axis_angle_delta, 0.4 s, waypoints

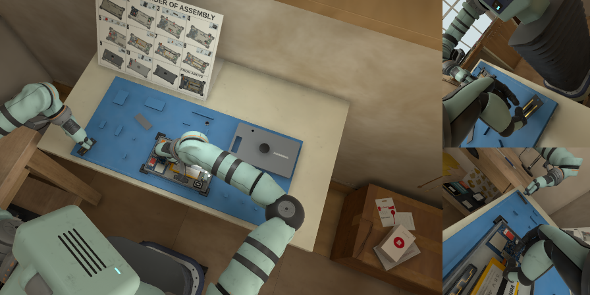R 461 48 26, 0 0 -100, 6 100 0, 7, tips 15 24 91, 15 52 92, 5 36 62. L 409 312 28, 0 0 -100, 27 96 0, 0, tips 15 -31 90, 16 -49 92, 5 -36 63. Base. Camera 197 -205 996, 35 10 -93, 36 -93 3

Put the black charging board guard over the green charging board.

right position: 0.0 0.0 0.7; gripper: 1.1; thumb: -0.1 -0.4 0.0; index: -0.1 0.6 0.0; middle: 0.0 0.0 0.0
left position: -0.1 0.0 -0.6; rotation: -0.18 0.23 -0.96 0.5; gripper: 0.0; thumb: 0.0 0.1 0.1; index: 0.0 0.0 0.0; middle: 0.0 0.0 0.0
base: 0.0 0.0 0.0
